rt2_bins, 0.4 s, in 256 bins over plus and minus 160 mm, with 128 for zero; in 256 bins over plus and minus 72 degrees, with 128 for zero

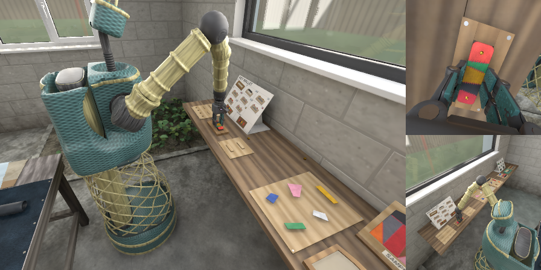R 629 -92 45, 0 0 -100, -100 8 0, 35. Base. Camera 32 -1070 733, 36 74 -57, 90 -44 1

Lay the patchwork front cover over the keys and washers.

0 128 128 127 128 128 128 193 128 128 128
